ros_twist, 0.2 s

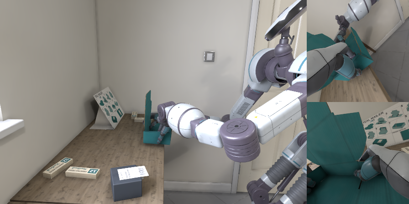R 775 -377 815, 28 82 -50, 96 -17 24, 0, tips 22 47 152, 29 65 154, 6 62 150. L 714 -138 820, 30 -5 -95, 15 99 0, 8, tips 21 -44 154, 30 -72 154, 6 -72 155. Base. Camera 794 1027 1333, -3 -97 -24, -100 3 1

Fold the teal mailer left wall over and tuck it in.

right_twist: {linear: {x: 0.000, y: 0.000, z: 0.000}, angular: {x: 0.00, y: 0.00, z: 0.00}}
right_gripper: {position: 0.000}
right_thumb: {thumb_x: 0.000, thumb_y: 0.000, thumb_z: 0.000}
right_index: {index_x: 0.000, index_y: 0.000, index_z: 0.000}
right_middle: {middle_x: 0.000, middle_y: 0.000, middle_z: 0.000}
left_twist: {linear: {x: -0.001, y: -0.001, z: 0.003}, angular: {x: 0.00, y: 0.00, z: 0.00}}
left_gripper: {position: 0.000}
left_thumb: {thumb_x: 0.001, thumb_y: -0.007, thumb_z: -0.007}
left_index: {index_x: 0.000, index_y: 0.000, index_z: 0.000}
left_middle: {middle_x: 0.000, middle_y: 0.000, middle_z: 0.000}
cmd_vel: {linear: {x: 0.000, y: 0.000}, angular: {z: 0.00}}
